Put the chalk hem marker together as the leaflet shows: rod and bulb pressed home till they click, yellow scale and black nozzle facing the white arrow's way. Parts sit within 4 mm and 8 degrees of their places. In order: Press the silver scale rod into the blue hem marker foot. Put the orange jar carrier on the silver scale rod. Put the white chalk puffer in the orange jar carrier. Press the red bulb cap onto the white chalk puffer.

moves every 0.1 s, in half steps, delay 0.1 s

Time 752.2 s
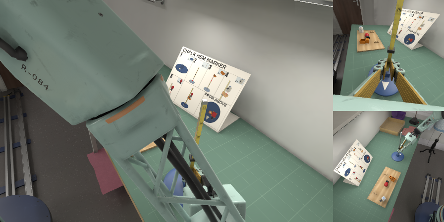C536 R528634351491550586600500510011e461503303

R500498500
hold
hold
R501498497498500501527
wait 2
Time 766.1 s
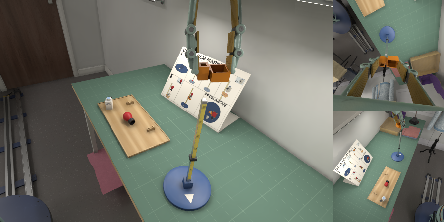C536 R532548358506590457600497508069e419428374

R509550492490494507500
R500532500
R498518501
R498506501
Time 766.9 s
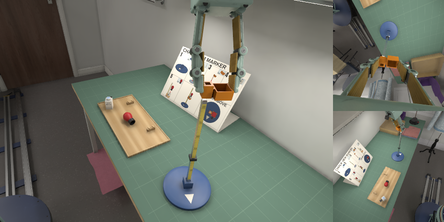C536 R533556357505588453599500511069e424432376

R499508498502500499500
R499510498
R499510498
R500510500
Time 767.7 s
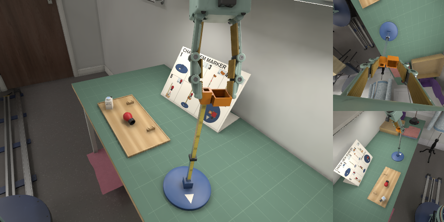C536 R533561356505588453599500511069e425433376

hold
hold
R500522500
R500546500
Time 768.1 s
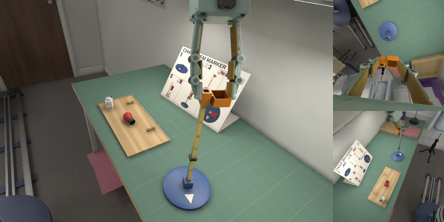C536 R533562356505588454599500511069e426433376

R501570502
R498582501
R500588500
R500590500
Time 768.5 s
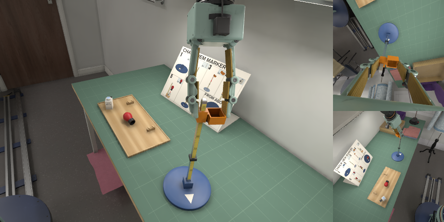C536 R533580356505588453599500510069e432440377

R499590503
R499590503
R498586501
R500578500
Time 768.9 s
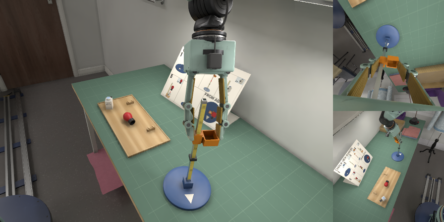C536 R533600357504588453599500510069e440450379

R500560500
R500540500
R498526501
R500518500
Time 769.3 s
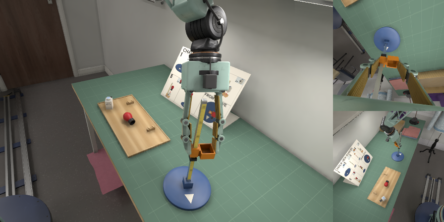C536 R533610357505588453599500511069e444455380

R500508500
hold
R498502501
hold
R500502500500500500517
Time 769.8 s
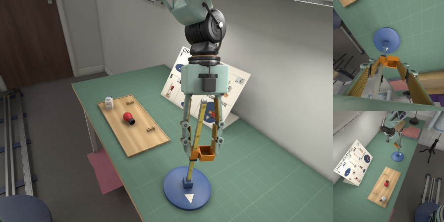C536 R533611357505588453599500511069e444455380

hold
hold
hold
hold
hold
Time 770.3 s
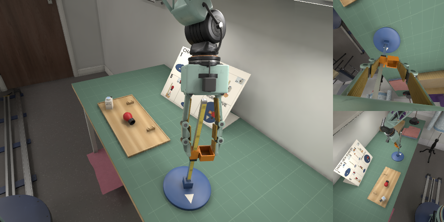C536 R533611357505588453599500511069e444456380

hold
hold
R499498503
R499492513
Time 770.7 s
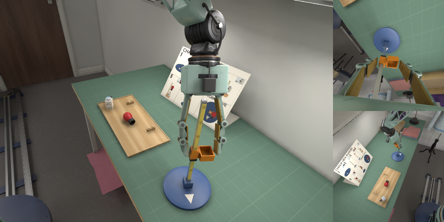C536 R533611357505588453599500511086e444456380

R497484528
R490472554501496502500
R479468575502490503500
R459480584505482508500
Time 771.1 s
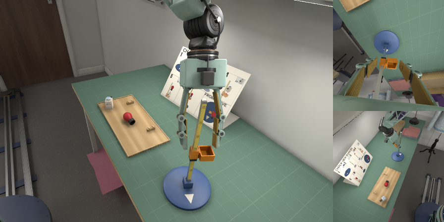C536 R531607365506589454599500513086e440452386

R443498582508476516500
R439508575511474521500
R437514569514472522466
R436516567514472522500
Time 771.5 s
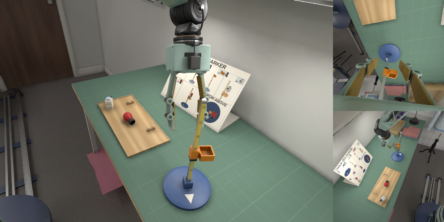C536 R519606383504591460594510532086e434446392

R436514567515472524500
R436516567517472522500
R435516566517472522500
R436516567517472520500
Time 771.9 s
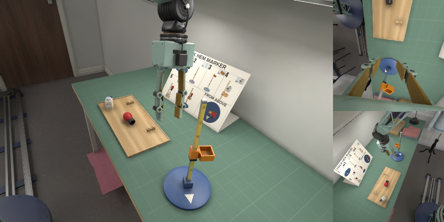C536 R505610397499595468583519553052e429443397

R437516569517472520500
R436514567517470520500
R435516568519470519500
R433518569518470517500
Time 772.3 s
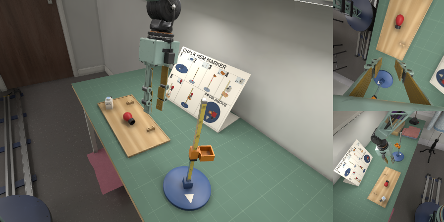C536 R491613413493597477565522573052e425441402

R433516569518470517500
R434516571518470517500
R436516570519470514500
R434516571519470514500
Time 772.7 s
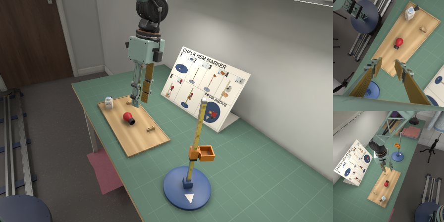C536 R476616428487598485544519588052e421440409

R434516571519468514500
R434516571520468513500
R432516572519468511500
R432516572518468510500
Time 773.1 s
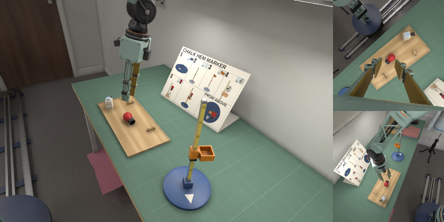C536 R461619444482598493519511598052e417440416

R431518573518470510500
R432516572515472509500
R435516568512476507500
R448520552509484506500
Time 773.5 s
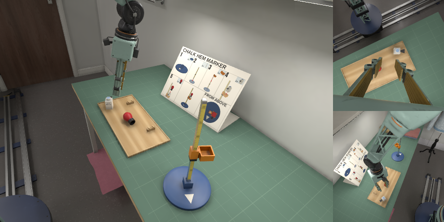C536 R446623460478598497496502600052e412441426

R464520533504492507500
R484518515
R494512506
R499506498503500501500
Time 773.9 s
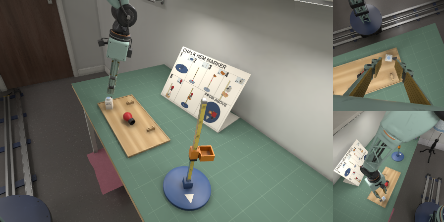C536 R439627466476597497490500599052e412444430

hold
hold
R501500502
hold
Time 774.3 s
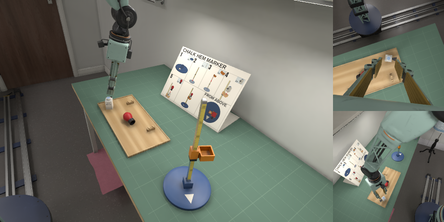C536 R439627466476597498490499599052e412444430

hold
R497516499
R494532499
R492542498
R490544499
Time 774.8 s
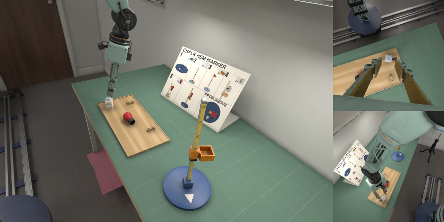C536 R439632466475597498490499599052e414448432

R490540499
R492532498
R494520499
R496516500
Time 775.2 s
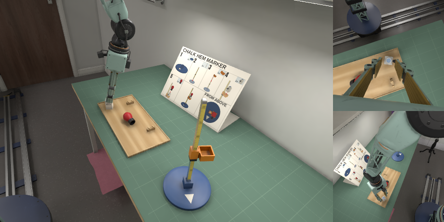C536 R437640465475597498490499599052e416452435

hold
hold
hold
R500500500500500500460
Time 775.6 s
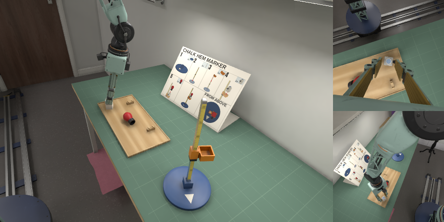C536 R436641466476597498490499599052e417453435

R500500500500500500460
R500500500500500500460
R500500500500500500460
R500502500500500500462
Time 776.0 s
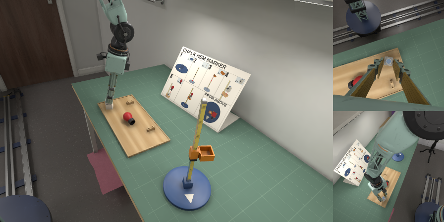C536 R436641466475597498490499599033e417453435

hold
hold
hold
R500488500
R500474500
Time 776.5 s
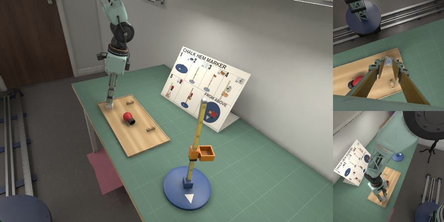C536 R436641466475597498490499599033e416452435

R499460498
R500458500
R500462500
R501472502
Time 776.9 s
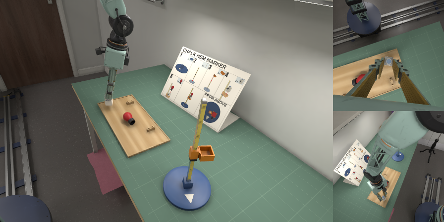C536 R436633465476597499490499599033e412446432

R500486500
hold
hold
hold
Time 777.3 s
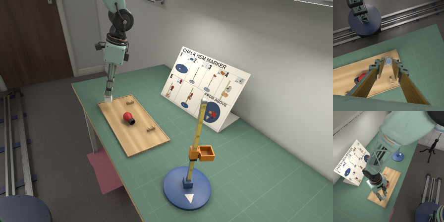C536 R436630465476597498490499599033e412445431

R507488496502502499500
R517478486501504497500
R538472466501514497500
R557472449500524496500
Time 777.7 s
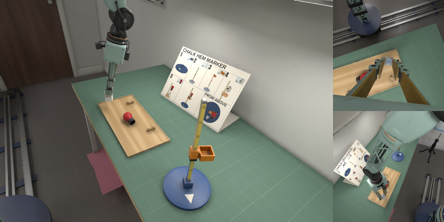C536 R439627463477597499492499600033e412442427

R565472442498532497500
R561474447497536495500
R555478453494536494500
R548480457494536494500
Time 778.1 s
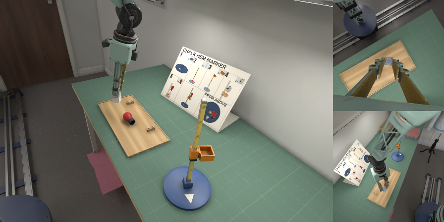C536 R452621451480598504518499598033e416438414

R546482461492536495500
R544482462492536495500
R543480463495536496500
R544482462497536495500
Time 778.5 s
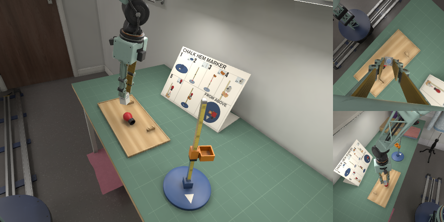C536 R463617443484598506545502589033e418436407

R546482461497536495500
R546480461495536496500
R543480460495536496500
R543482460497536495500
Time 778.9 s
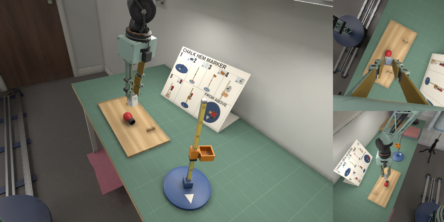C536 R473613434488599508568503573033e419434399

R544482462496536493500
R546480461497536495500
R546480461497536495500
R545480459497536495500
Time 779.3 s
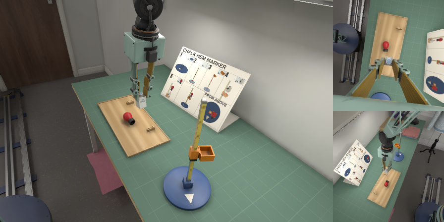C536 R483609425493599509586502551033e420432392

R546480461497536495500
R545482459498538494500
R545482459500536496500
R546480461500536496500
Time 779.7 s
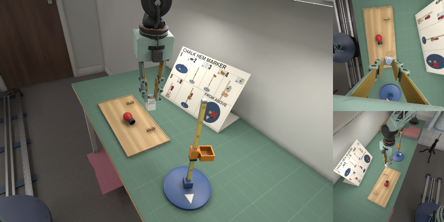C536 R493605416498600509597499525033e420431386

R548480460500536496500
R545482459498536494500
R545480459500536493500
R548480460500538493500
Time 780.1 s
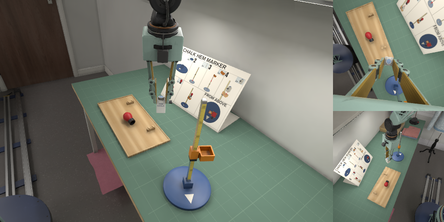C536 R503600408504600509600497497033e421430380

R547480458501538494500
R546482461501536494500
R548480460501536494500
R548480460501536494500
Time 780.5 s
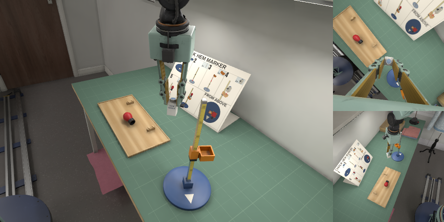C536 R514596399509599509595494469033e422430374

R547480458503536493500
R548480457503536493500
R547480458503536493500
R547480458503536493500
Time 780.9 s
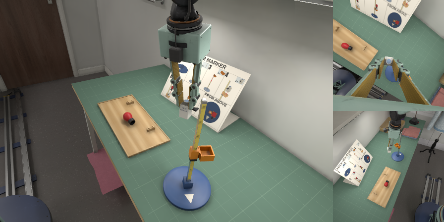C536 R524591389515599508582493443033e424431369

R547480458502536492500
R549480459503536491500
R548480457505536492500
R548478457505536492500
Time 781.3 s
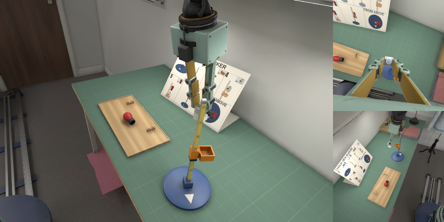C536 R535587380521598507563492423033e425431365

R548478457506536491500
R548480457506536491500
R548480452507536493500
R543486449506536494500
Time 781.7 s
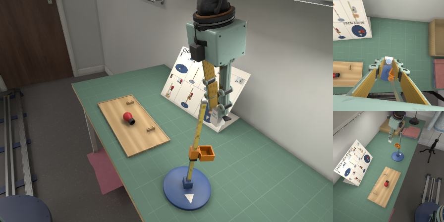C536 R546582371527596505539494408033e427433360

R519502438505534497500
R494520435504532500500
R459540451503524505500
R433550474500514512500
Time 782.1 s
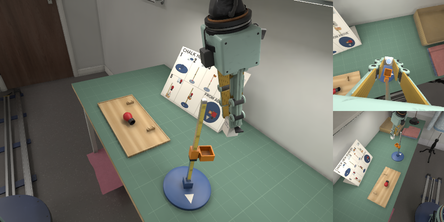C536 R548584357528596503514499401033e428434354

R434542490
R452530495497502507500
R472518497499500506500
R488510500
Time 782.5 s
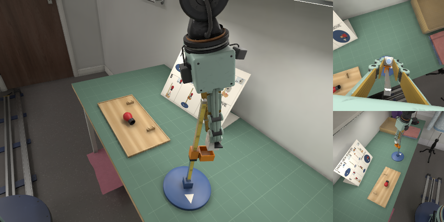C536 R536593355524597502510499401033e427433354

R493502500
hold
R500500500
hold
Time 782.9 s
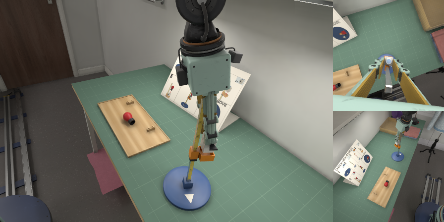C536 R534594355523597502510499401033e427433354

hold
R501504502
R501508502
R501510502
R500510500502500499500
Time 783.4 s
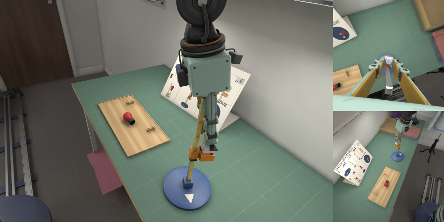C536 R535595355523597502510499401033e428434354

R500510500
R500510500
R498510501
R500510500
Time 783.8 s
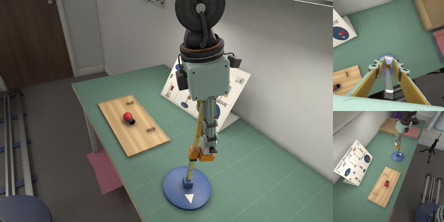C536 R535597355523597502510500401033e429434354

R500514500
R500510500
R500508500
R500508500
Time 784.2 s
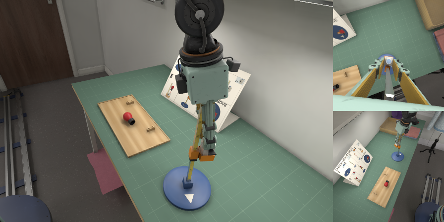C536 R535599355523597502510500401033e430436354

R500510500
R500508500
hold
R500502500
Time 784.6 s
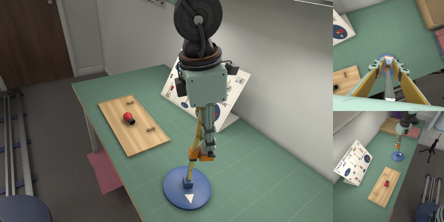C536 R535601355523597502510500401033e431436354

hold
hold
R500502500500500500517
hold
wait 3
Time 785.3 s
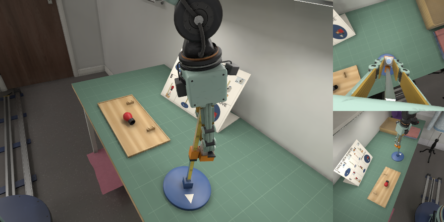C536 R535601355523597502510500401036e431436354

hold
hold
hold
R493494500
R482486498
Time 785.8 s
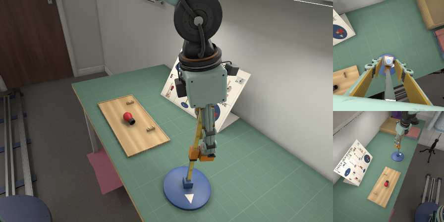C536 R534601355523597502510500401050e430436354

R462468496
R438452497
R425452513498496504515
R423470540494486509500
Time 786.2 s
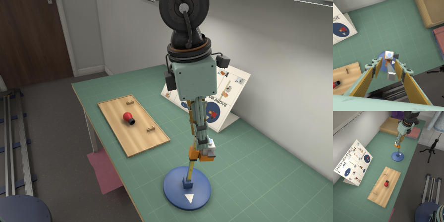C536 R524593355524597502511500401050e419426354

R436498560490476514500
R455514567486470516500
R468524568484468515500
R472528568483466514500
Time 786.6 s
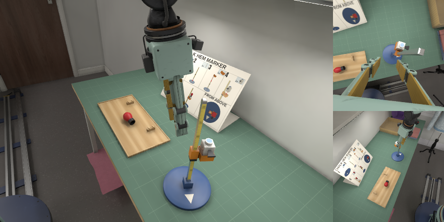C536 R512593367517599498529493405065e417424364

R472526563484466513500
R472524561484468513500
R472522561483468511500
R470522560483468511500
